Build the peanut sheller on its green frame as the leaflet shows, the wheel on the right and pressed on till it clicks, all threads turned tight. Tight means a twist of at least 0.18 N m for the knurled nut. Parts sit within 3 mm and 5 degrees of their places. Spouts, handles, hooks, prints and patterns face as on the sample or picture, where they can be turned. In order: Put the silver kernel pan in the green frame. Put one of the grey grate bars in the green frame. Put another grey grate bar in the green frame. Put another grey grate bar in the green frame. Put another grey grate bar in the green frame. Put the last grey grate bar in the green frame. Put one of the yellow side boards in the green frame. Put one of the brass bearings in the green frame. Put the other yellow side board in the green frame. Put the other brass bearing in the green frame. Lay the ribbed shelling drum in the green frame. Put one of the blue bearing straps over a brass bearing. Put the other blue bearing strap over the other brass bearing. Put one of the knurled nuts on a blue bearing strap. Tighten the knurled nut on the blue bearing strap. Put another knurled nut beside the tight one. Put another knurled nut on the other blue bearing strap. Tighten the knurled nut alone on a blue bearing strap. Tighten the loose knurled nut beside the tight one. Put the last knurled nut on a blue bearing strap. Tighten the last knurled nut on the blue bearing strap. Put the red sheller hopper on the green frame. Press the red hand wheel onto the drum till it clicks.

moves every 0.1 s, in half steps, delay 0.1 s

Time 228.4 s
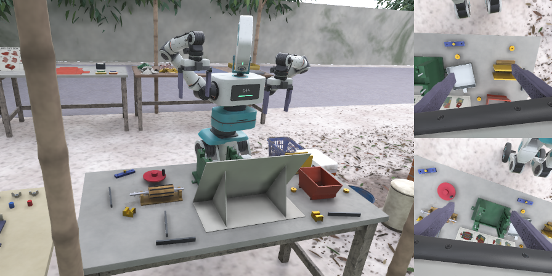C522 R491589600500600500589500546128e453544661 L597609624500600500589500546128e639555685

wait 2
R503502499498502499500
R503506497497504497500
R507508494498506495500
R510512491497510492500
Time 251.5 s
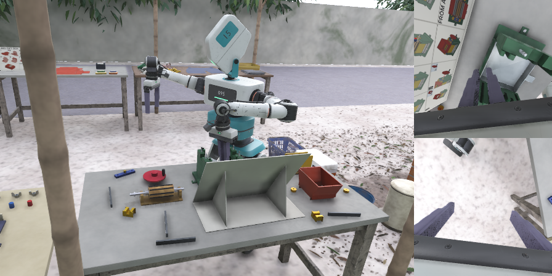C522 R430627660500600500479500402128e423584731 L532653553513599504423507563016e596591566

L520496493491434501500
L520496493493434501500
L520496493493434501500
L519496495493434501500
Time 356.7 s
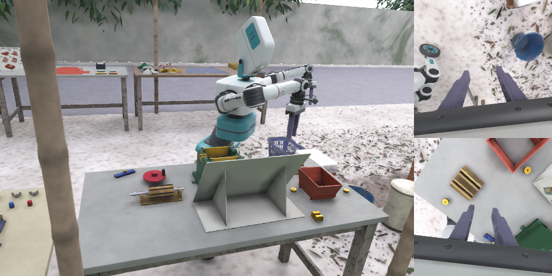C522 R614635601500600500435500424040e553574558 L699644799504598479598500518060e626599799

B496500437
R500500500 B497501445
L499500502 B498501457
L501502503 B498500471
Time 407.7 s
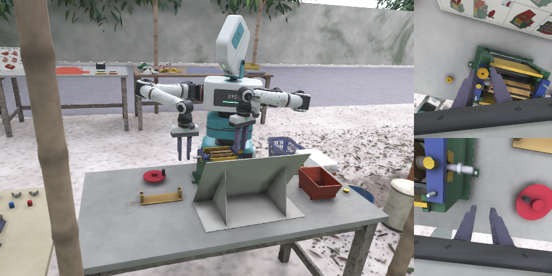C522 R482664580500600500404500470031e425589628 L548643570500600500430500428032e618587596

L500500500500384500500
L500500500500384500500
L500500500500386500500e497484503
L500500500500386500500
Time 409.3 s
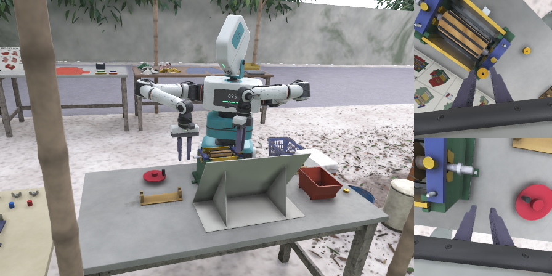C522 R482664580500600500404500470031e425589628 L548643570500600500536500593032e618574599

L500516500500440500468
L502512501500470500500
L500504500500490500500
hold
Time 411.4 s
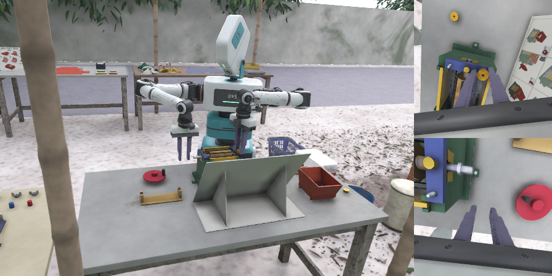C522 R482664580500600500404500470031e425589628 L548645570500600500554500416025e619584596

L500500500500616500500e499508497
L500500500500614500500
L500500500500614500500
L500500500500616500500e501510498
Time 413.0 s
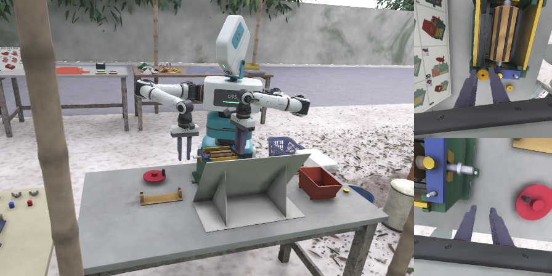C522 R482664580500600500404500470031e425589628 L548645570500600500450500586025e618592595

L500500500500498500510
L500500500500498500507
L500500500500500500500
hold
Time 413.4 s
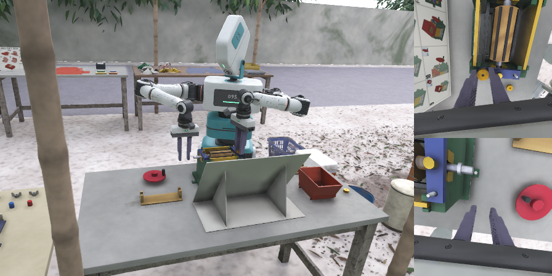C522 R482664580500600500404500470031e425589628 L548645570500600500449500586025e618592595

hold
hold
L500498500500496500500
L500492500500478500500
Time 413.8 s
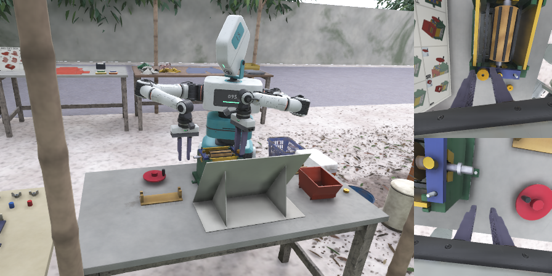C522 R482664580500600500404500470031e425589628 L548645570500600500450500586032e618592595

L498484499500454500500e501486503
L498488499500422500500e503484503
L500496500500396500500e499486502
L502500501500386500500
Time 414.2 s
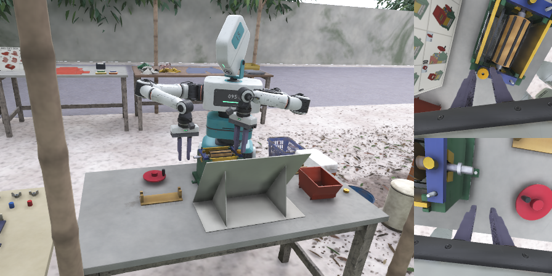C522 R482664580500600500404500470031e425589628 L548643570500600500422500563032e618589595

L500500500500384500500
L500500500500384500500e499488502
L500500500500384500500
L500500500500384500500
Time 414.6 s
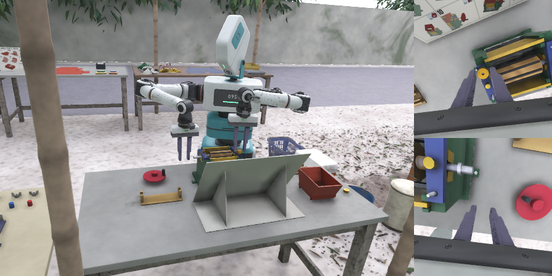C522 R482664580500600500404500470031e425589628 L548643570500600500402500480032e618587595

L500500500500382500500e501488503
L500500500500382500500
L500500500500384500500
L500500500500384500500e499484504
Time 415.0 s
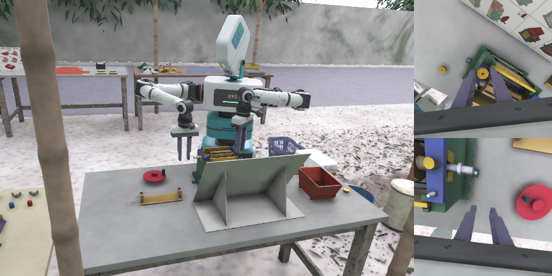C522 R482664580500600500404500470031e425589628 L548643570500600500455500411032e618585596

L500500500500384500500
L500500500502384501500
L500500500502384501500e501490503
L500500500500384500500
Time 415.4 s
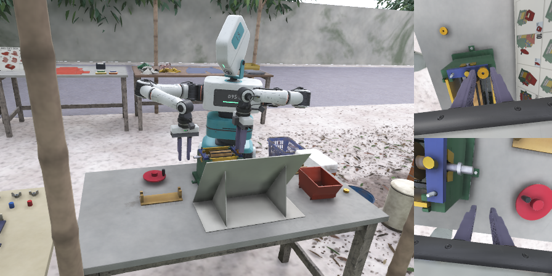C522 R482664580500600500404500470031e425589628 L548643570500600500541500409032e618583597

L499500502500384500500e500484504
L500500500500384500500
L501500498500382500500e498480506
L500500500500382500500
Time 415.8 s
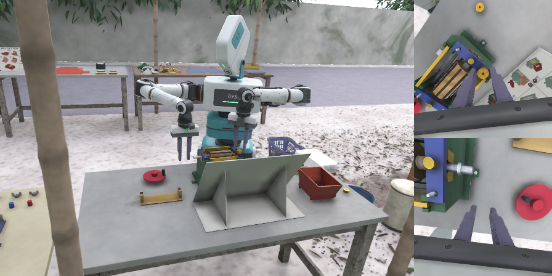C522 R482664580500600500404500470031e425589628 L548643570500600500597500475032e618579597

L500498500500384500500
L500500500502384501500e500482506
L500500500500384500500
L500500500500384500500
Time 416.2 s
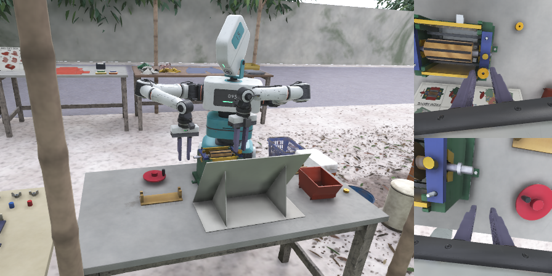C522 R482664580500600500404500470031e425589628 L548643570500600500580500561032e618575599

L500502500500388500500e499482508
L502510501500410500500
L500514500500440500468
L500510500500470500500
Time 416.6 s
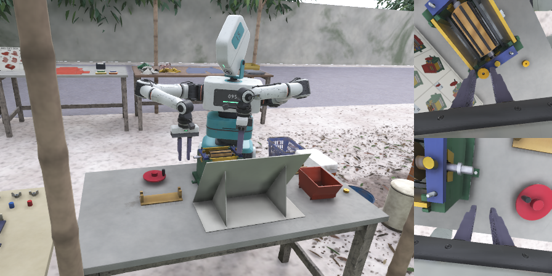C522 R482664580500600500404500470031e425589628 L548644570500600500511500599032e617572600

L500504500499490502500
hold
hold
hold
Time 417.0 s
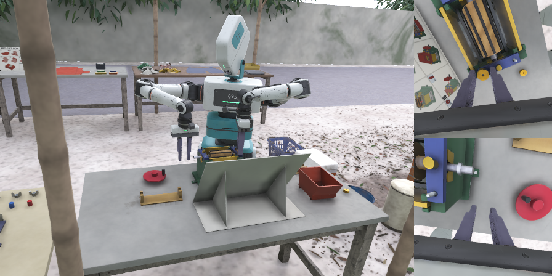C522 R482664580500600500404500470031e425589628 L548645570499600500497500600032e617572600

hold
hold
L500500500500508500500
L500500500500550500500
L500500500500594500500e500510496
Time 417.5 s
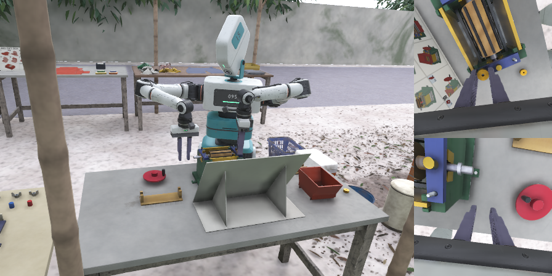C522 R482664580500600500404500470031e425589628 L548645570499600500500500600025e618572600

L500500500500612500500
L500500500500614500500
L500500500500614500500
L500500500500616500500e500514496
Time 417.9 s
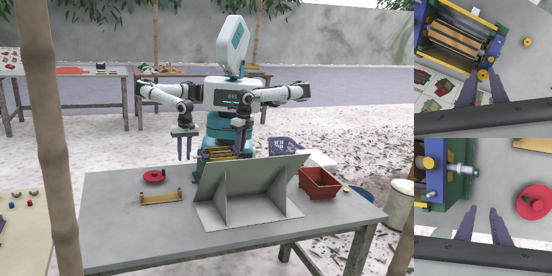C522 R482664580500600500404500470031e425589628 L548645570500600500571500570025e618576599

L500500500500616500500
L500500500500616500500
L500500500500616500500e501512496
L500500500500616500500
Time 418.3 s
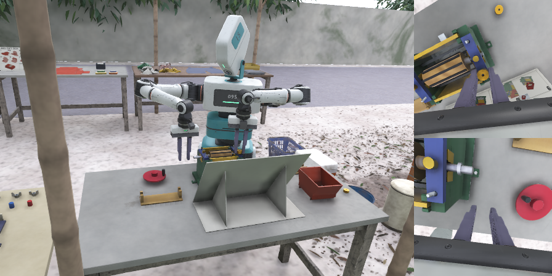C522 R482664580500600500404500470031e425589628 L548645570500600500599500489025e618580597

L500500500500614500500
L500500500499614502500e503514497
L500500500499616502500
L500500500500616500500
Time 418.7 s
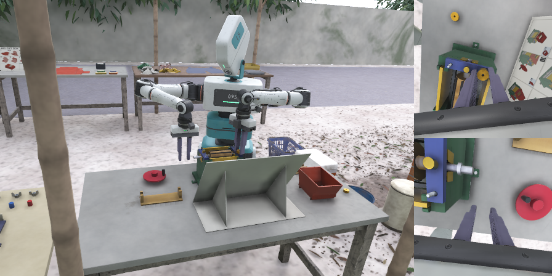C522 R482664580500600500404500470031e425589628 L548645570500600500555500416025e618583596

L500500500500616500500e501510498
L500500500500616500500
L500500500500616500500
L500500500500616500500e503508499
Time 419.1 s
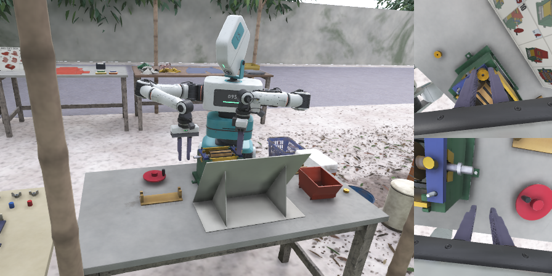C522 R482664580500600500404500470031e425589628 L548645570500600500469500405025e618586596

L500500500500614500500
L501500498500614500500
L501500498500616500500e503510499
L501502498500616500500
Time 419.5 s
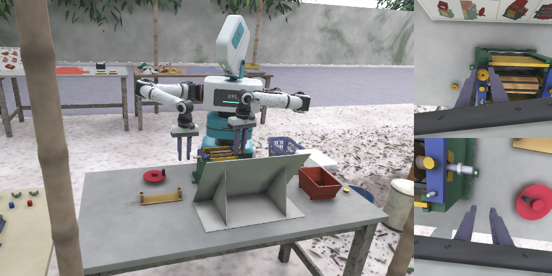C522 R482664580500600500404500470031e425589628 L548645570500600500407500464025e618588595

L500502500500616500500e498504499
L500502500500616500500
L500502500500616500500
L500502500500606500500
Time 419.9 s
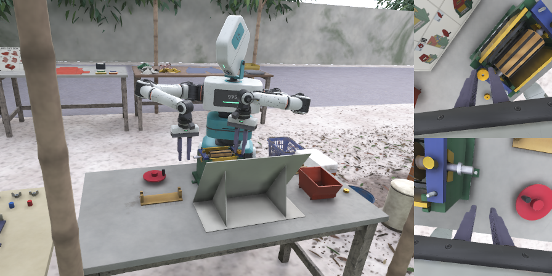C522 R482664580500600500404500470031e425589628 L548645570500600500413500550025e618590595

L498502499500566500500e498500499
hold
L500500500500504500500
hold
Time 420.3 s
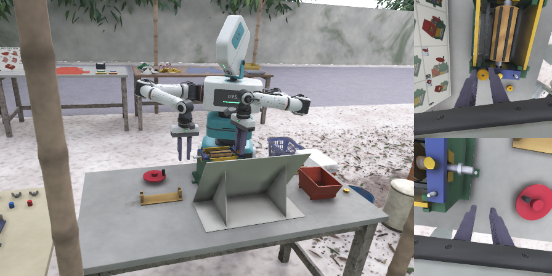C522 R482663580500600500404500470031e425589628 L548645570500600500449500586025e618591595

hold
L498500499500498500510
L498500499500500500508
L498500499500500500500
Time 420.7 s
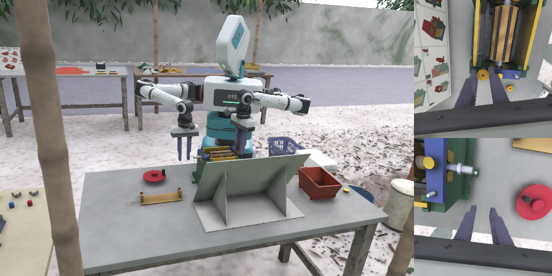C522 R482664580500600500404500470031e425589628 L548645570500600500449500586025e618591595

L500502500
L502500501500496500500
L500490500500478500500
L500482500500454500500
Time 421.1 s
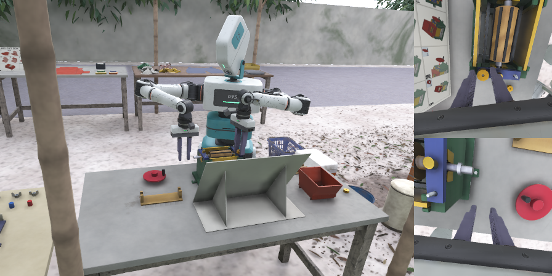C522 R482664580500600500404500470031e425589628 L548646570500600500448500586033e618591595

L500488500500422500500
L500496500500396500500e499488502
L500500500500386500500
L500500500500384500500
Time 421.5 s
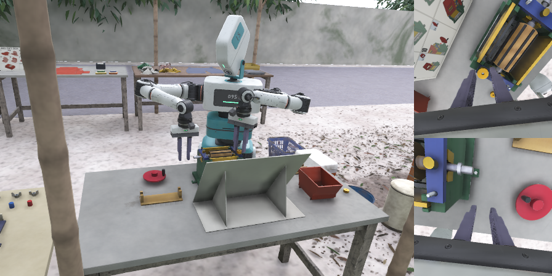C522 R482664580500600500404500470031e425589628 L548643570500600500411500545033e618589595

L500500500502384501500e501486503
L500500500500384500500
L500500500500384500500
L500502500500384500500
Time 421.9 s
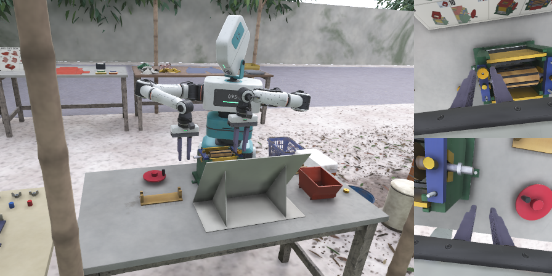C522 R482664580500600500404500470031e425589628 L548643570500600500409500458033e618586596

L501500498500382500500e503488503
L500500500500382500500
L500500500500384500500e500484504
L500500500502384501500
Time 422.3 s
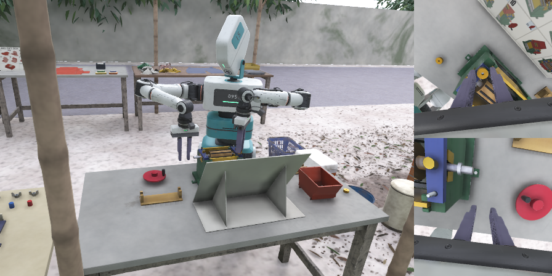C522 R482664580500600500404500470031e425589628 L548643570500600500476500403033e618584596

L500498500502384501500
L500500500500384500500e499484504
L500500500500384500500
L500500500500384500500e499484504
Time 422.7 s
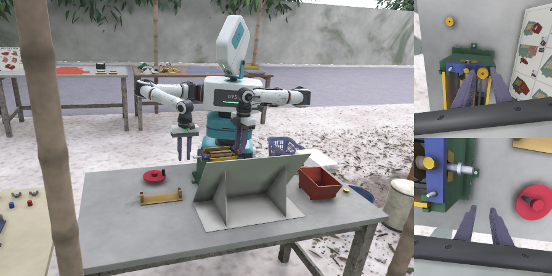C522 R482664580500600500404500470031e425589628 L548643570500600500561500421033e618581597

L502500501500384500500
L499500502500384500500e498480506
L500500500502384501500
L500500500502384501500
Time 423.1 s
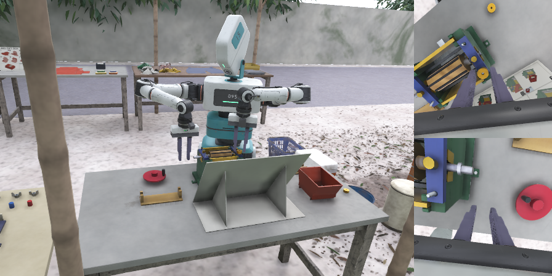C522 R482664580500600500404500470031e425589628 L548643570500600499600500498033e618577598

L500500500500382500500e497480507
L500500500500384500500
L500498500500384500500
L500502500500388500500e496478509
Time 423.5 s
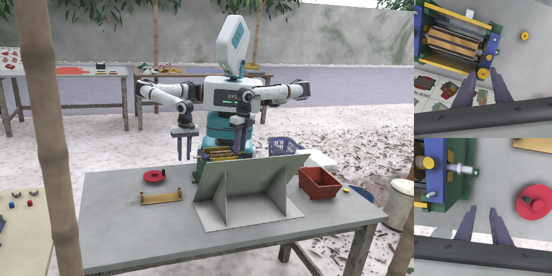C522 R482664580500600500404500470031e425589628 L548643570500600500564500577033e618574599

L500510500500412500500
L500514500500440500468
L500512500500468500500
hold
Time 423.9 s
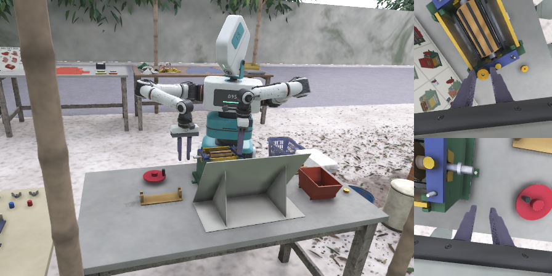C522 R482664580500600500404500470031e425589628 L548645570500600500502500600033e617571600

hold
hold
hold
L500500500500508500500
L500500500500550500500
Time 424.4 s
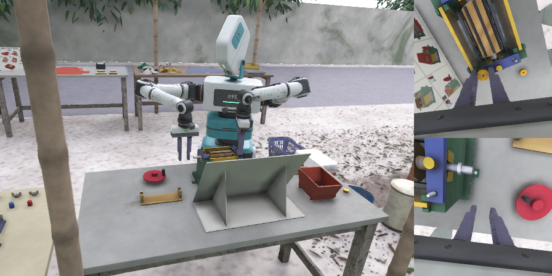C522 R482664580500600500404500470031e425589628 L548646570500600500498500600025e617571600

L500500500500592500500e504512495
L500500500499610502500
L500500500499616502500
L500500500500616500500e504516495
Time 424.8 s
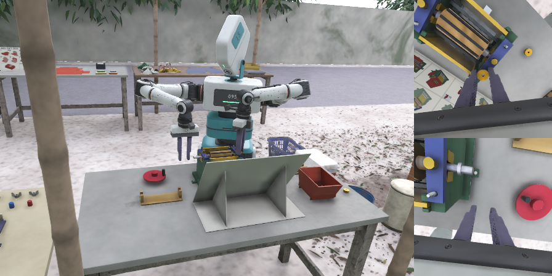C522 R482664580500600500404500470031e425589628 L548646570500600500553500585025e617574599

L500500500500616500500
L500500500500616500500
L500500500500614500500e504518495
L500500500500614500500
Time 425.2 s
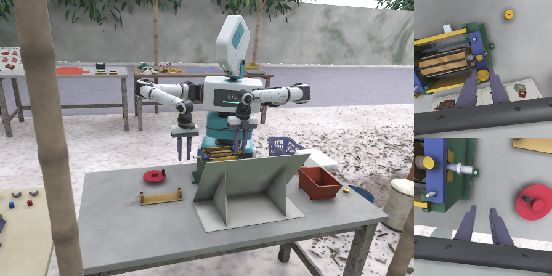C522 R482664580500600500404500470031e425589628 L548646570500600500599500511025e618578598

L500500500500616500500e501514496
L500500500500616500500
L500500500500616500500
L500500500500616500500e501512496
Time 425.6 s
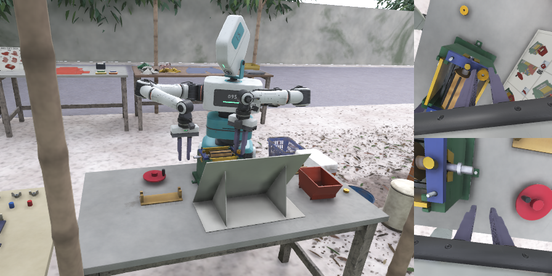C522 R482664580500600500404500470031e425589628 L548646570500600500572500430025e618582597

L500500500500616500500
L500500500500616500500
L500500500500614500500e501510498
L500500500500614500500
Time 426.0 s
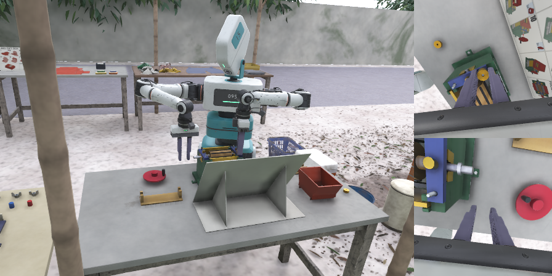C522 R482664580500600500404500470031e425589628 L548646570500600500490500400025e619585596

L500500500500616500500
L500500500500616500500e499510497
L500500500500616500500
L500500500500616500500e496504499
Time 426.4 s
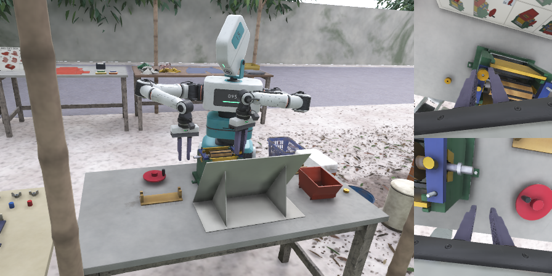C522 R482664580500600500404500470031e425589628 L548646570500600500417500444025e619587595

L500500500500616500500
L500500500500616500500
L500500500500614500500e496506499
L500500500500614500500
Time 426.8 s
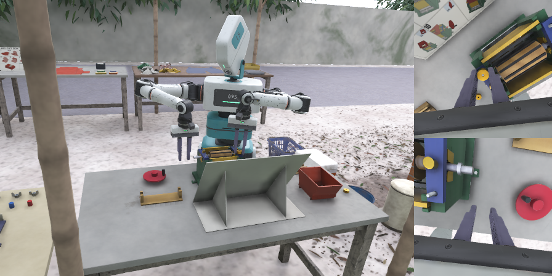C522 R482664580500600500404500470031e425589628 L548646570500600500405500530025e619590595

L500500500500608500500
L500500500500568500500
hold
hold
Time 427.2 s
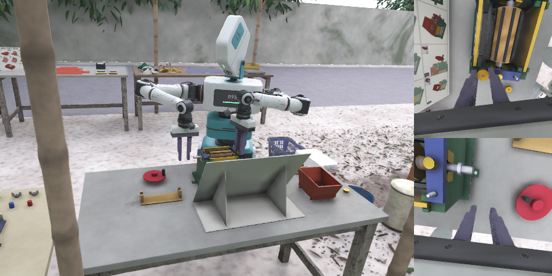C522 R482664580500600500404500470031e425589628 L548646570500600500448500586025e618591595

L500500500500500500500
L500500500500500500510
L500500500500500500508
hold
hold
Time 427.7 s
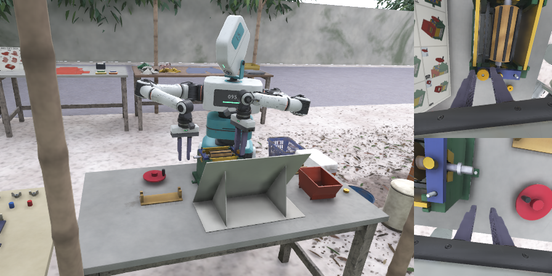C522 R482664580500600500404500470031e425589628 L548646570500600500449500586035e618591595

L500500500500496500500
L500492500500478500500
L500484500500454500500e499482502
L500486500500422500500e501482503
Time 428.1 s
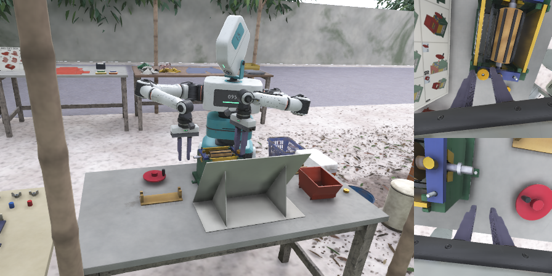C522 R482664580500600500404500470031e425589628 L548645570500600500439500579033e618591595

L500496500500396500500e499488502
L500502500500386500500
L500500500500384500500
L500498500500384500500e499486502
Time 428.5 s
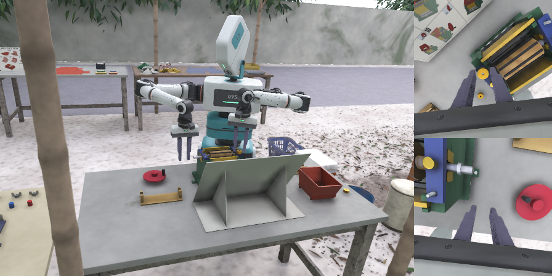C522 R482664580500600500404500470031e425589628 L548644570500600500401500513033e618588595

L501500498500384500500
L500500500500384500500
L500500500500384500500e497484503
L500500500500384500500
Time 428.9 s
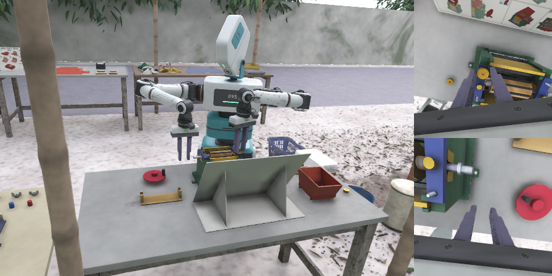C522 R482664580500600500404500470031e425589628 L548644570500600500428500431033e619586596

L500500500500382500500
L500500500502382501500e501488503
L500500500502384501500
L500500500500384500500
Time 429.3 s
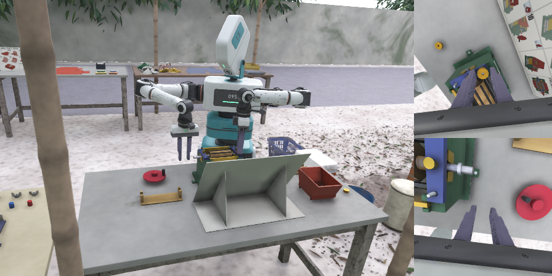C522 R482663580500600500404500470031e425589628 L548643570500600500509500400033e619583597

L500500500501384498500e498482506
L500500500500384500500
L500500500500384500500
L500500500502384501500e498482506
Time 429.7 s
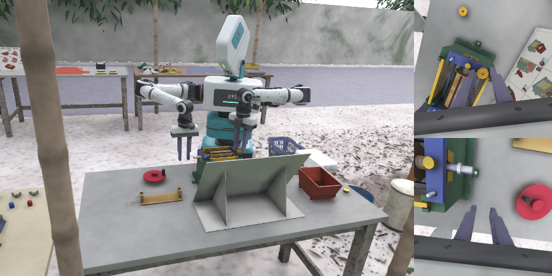C522 R482664580500600500404500470031e425589628 L548644570500600499583500445033e618579597

L500500500500384500500
L499498502500384500500
L500500500500384500500e498482506
L501500498500384500500
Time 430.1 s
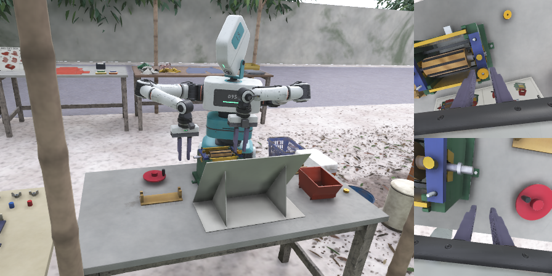C522 R482664580500600500404500470031e425589628 L548644570500600500595500531033e618576599

L500500500500384500500e497478507
L500500500500384500500
L500500500500388500500
L500510500499410502500e497484507
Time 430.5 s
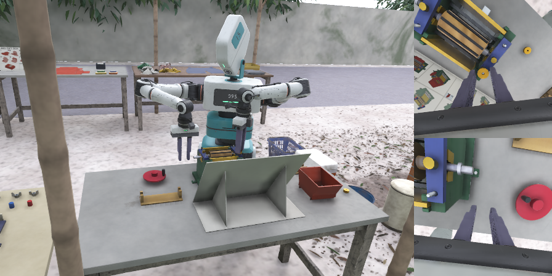C522 R482664580500600500404500470031e425589628 L548644570500600500536500593033e617571600

L500516500499440502468
L499512502500470500500
L500504500500490500500
hold
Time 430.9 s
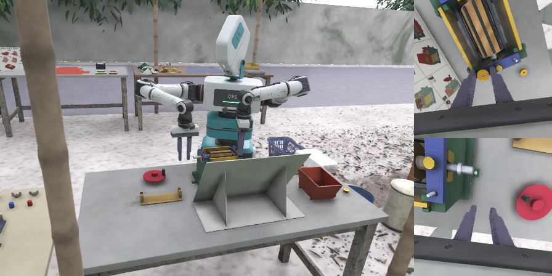C522 R482664580500600500404500470031e425589628 L548646570500600500498500600026e616569601

hold
hold
L500500500500508500500
L500500500500544500500
L500500500500580500500
